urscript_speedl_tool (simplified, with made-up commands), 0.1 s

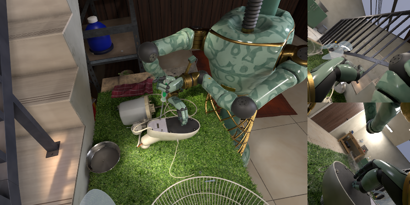R 63 640 508, 6 86 -50, 41 -48 -77, 5, tips 13 32 103, 18 50 105, 4 50 105. L -47 437 551, -95 -13 29, 30 -3 95, 0, tips 30 -57 88, 15 -31 52, 4 -31 50. Camera 740, -7 71 71, 100 10 0

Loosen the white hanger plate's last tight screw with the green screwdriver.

right: speedl(in_tool([0.000, 0.000, 0.000, 0.00, 0.00, 0.00]), a=5)
right: rq_move(170)
right: set_thumb([0.000, 0.000, 0.000])
right: set_index([0.000, 0.000, 0.000])
right: set_middle([0.000, 0.000, 0.000])
left: speedl(in_tool([-0.011, 0.081, -0.009, -1.35, -0.13, 0.10]), a=5)
left: rq_move(255)
left: set_thumb([0.000, 0.000, 0.000])
left: set_index([0.000, 0.000, 0.000])
left: set_middle([0.000, 0.000, 0.000])
